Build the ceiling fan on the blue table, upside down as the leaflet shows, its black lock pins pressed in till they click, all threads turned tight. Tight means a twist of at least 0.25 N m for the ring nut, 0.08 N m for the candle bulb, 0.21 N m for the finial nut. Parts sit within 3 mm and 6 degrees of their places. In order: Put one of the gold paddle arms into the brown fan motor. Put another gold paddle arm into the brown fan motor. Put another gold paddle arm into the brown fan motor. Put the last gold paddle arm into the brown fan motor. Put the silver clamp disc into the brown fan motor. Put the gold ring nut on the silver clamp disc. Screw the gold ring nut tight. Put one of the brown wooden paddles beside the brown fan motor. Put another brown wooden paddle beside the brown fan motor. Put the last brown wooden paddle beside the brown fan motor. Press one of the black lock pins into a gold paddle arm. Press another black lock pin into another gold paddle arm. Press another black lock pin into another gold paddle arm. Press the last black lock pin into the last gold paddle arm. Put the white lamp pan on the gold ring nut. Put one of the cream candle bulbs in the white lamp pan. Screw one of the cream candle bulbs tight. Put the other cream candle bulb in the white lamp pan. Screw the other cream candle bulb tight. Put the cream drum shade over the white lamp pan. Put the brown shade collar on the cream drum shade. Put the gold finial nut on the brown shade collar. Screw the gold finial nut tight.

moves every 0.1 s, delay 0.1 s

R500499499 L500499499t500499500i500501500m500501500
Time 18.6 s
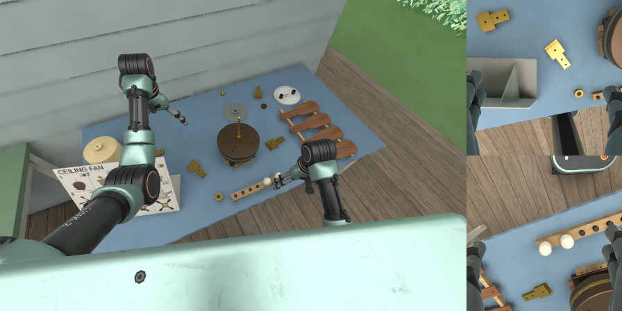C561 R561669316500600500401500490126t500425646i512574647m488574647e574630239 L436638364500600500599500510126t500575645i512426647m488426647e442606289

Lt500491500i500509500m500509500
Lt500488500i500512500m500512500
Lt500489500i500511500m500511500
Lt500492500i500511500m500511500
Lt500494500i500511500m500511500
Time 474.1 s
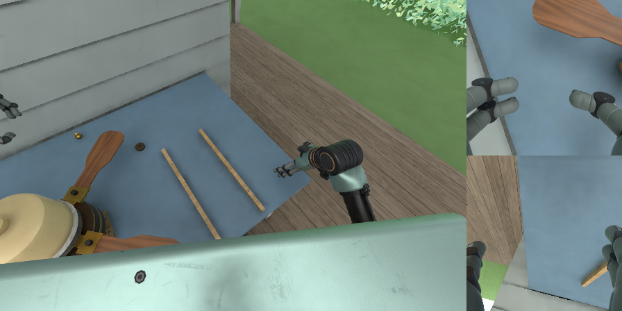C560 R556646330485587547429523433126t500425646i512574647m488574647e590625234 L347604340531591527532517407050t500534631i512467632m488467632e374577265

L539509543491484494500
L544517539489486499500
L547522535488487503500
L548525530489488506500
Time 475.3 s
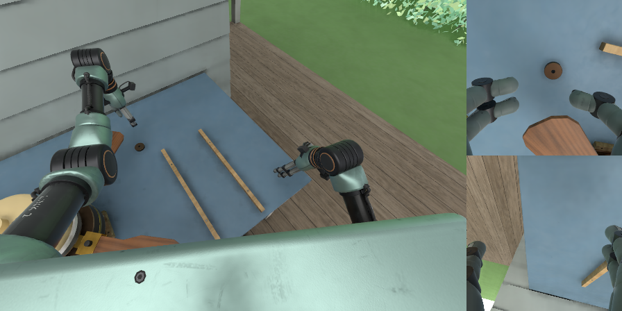C561 R555646330485587547429523433126t500425646i512574647m488574647e589625233 L402646369486599494570506429050t500534631i512467632m488467632e425596295

L505546482490514521500
L498537482491515517500
L496525485493512512500
L497512492496506506500
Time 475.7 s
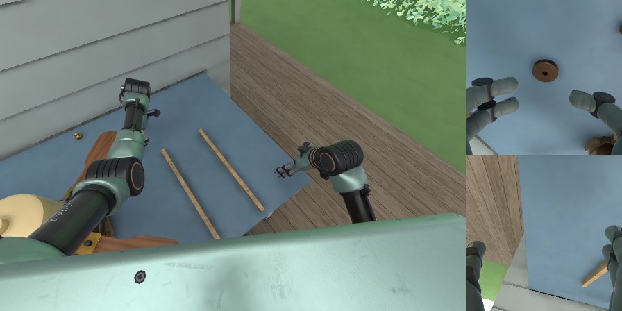C561 R555646330485587547429523433126t500425646i512574647m488574647e589625233 L402662363460591487552511416050t500534631i512467632m488467632e434603291

L499503497499502502500
hold
hold
hold
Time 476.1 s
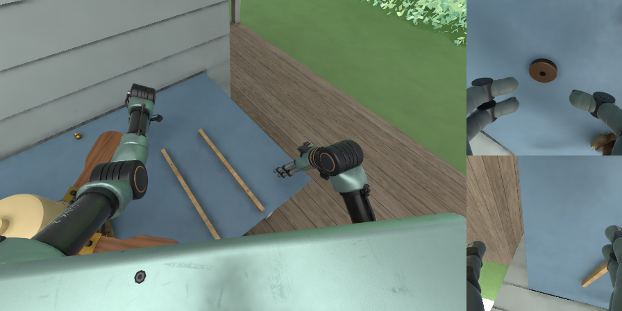C561 R555646330485587547429523433126t500425646i512574647m488574647e589625233 L402663362458590487551511414050t500534631i512467632m488467632e435604291

hold
L499500499
L498500499
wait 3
L496506498
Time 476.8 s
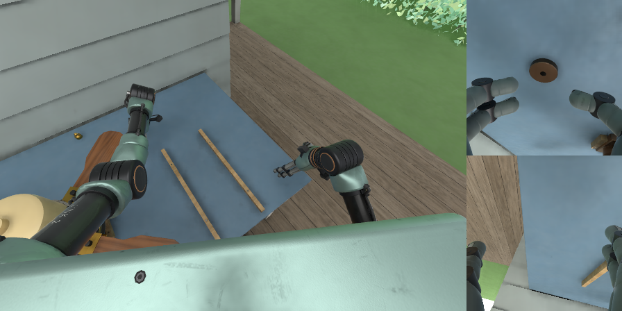C561 R555646330485587547429523433126t500425646i512574647m488574647e589625233 L401663362458590487551511415050t500534631i512467632m488467632e435604291

L492514496
L489520495
L488522495
L490519496
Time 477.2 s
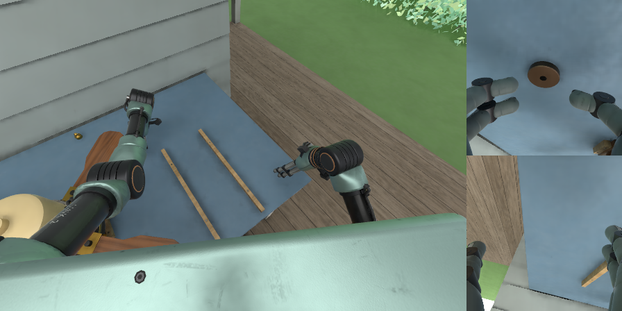C561 R555646330485587547429523433126t500425646i512574647m488574647e589625233 L397670361458590487551511415050t500534631i512467632m488467632e432603291

L492514497
L496507498
hold
L500499498500500500500
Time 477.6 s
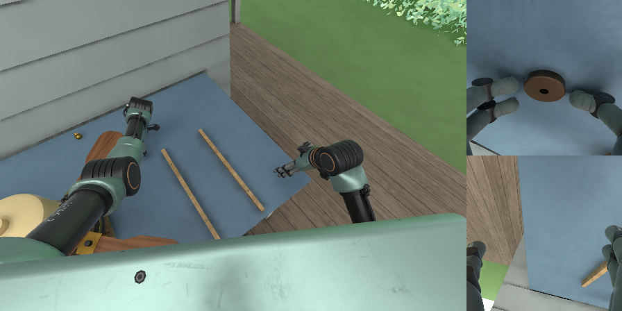C561 R555646330485587547429523433126t500425646i512574647m488574647e589625233 L395675360458590487551511415050t500534631i512467632m488467632e431602292

hold
L500500499t500497499i500504498m500504498
L500501499t500489499i500512498m500512498
L500502499
Lt500496499i500504499m500504499
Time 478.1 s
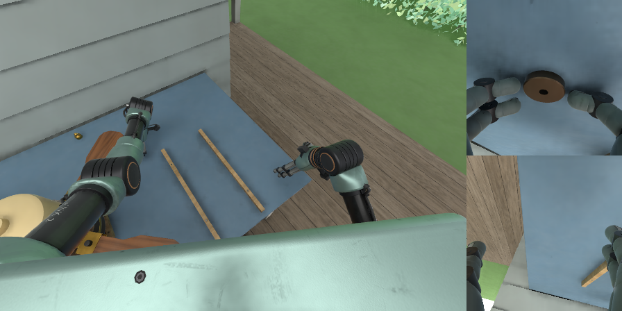C561 R555646330485587547429523433126t500425646i512574647m488574647e589625233 L395675360458590486551511415037t500527630i512473631m488474631e431601293

L500502499t500495497i500505498m500503498
Lt500491495i500508496m500505497
Li500509497
Lt500490496i500510497m500505499
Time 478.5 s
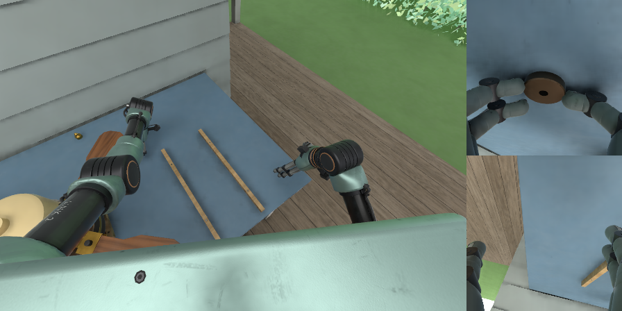C561 R555646330485587547429523433126t500425646i512574647m488574647e589625233 L395676361458590487551511415032t500525629i512473630m488480628e431601293

Li500511497
Lt500490496m500503500
Li500512497
hold
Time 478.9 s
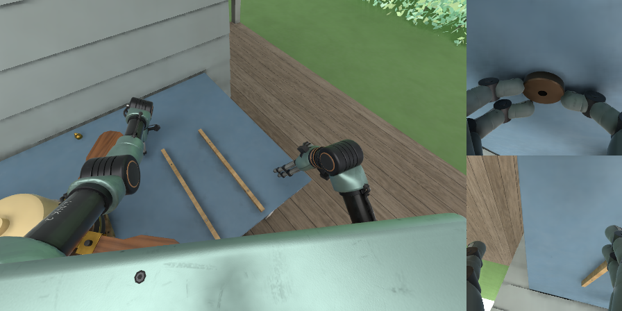C561 R555646330485587547429523433126t500425646i512574647m488574647e589625233 L395676361458590487551511415029t500525629i512473630m488484628e431601293

hold
L500500499
L500499499
L500496499
L500492499t500492497i500511497m500499501
L505484500t500495498i500509498m500497502
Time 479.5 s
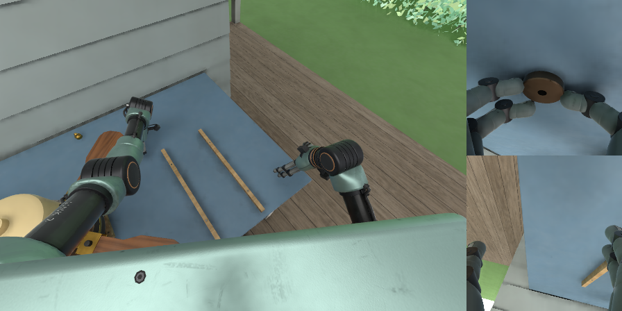C561 R555646330485587547429523433126t500425646i512574647m488574647e589625233 L395674361458590487551511414029t500524629i512473631m488484628e431602292

L509476501t500496499m500496502
L513471504500501500500i500508498
L514468506500503499500t500496498
L515461511500507497500
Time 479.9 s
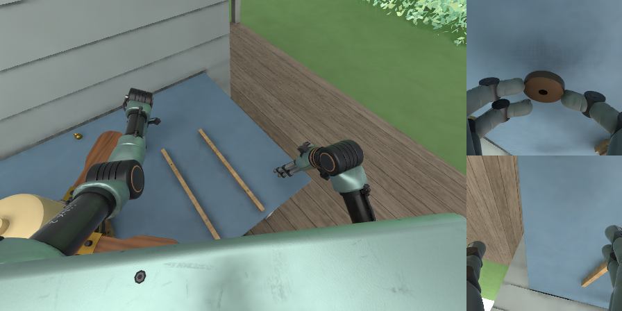C561 R555646330485587547429523433126t500425646i512574647m488574647e589625233 L400663363459590488549511413031t500525630i512473631m488481630e434604291

L514455516501511495500
L508449518502516493500t500495498i500508498
L501445517503520490500t500493497i500509497m500501499
L491442515505524489500t500492497i500510497m500502499
